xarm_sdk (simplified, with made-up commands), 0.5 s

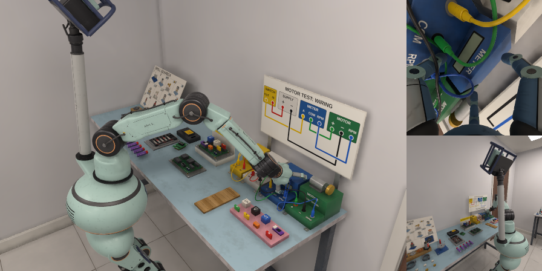R 607 -411 97, 75 11 -65, 64 9 76, 110, tips 0 -63 146, 55 32 147, -55 31 147. Base. Camera -393 -1224 998, 49 73 -48, 82 -57 -2
arm.set_servo_cartesian([607.0, -411.5, 97.1, 130.3, -0.3, 98.0])
arm.set_gripper_position(660)
arm.move_thumb(0.0, -63.3, 146.5)
arm.move_index(54.6, 31.6, 146.7)
arm.move_middle(-54.8, 31.3, 146.5)
base.move(0.0, 0.0, 0.0)

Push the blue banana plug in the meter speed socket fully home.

arm.set_servo_cartesian([599.1, -409.7, 111.6, 130.2, -0.3, 98.0])
arm.set_gripper_position(664)
arm.move_thumb(0.0, -63.8, 146.6)
arm.move_index(55.4, 31.4, 146.6)
arm.move_middle(-55.2, 31.4, 146.5)
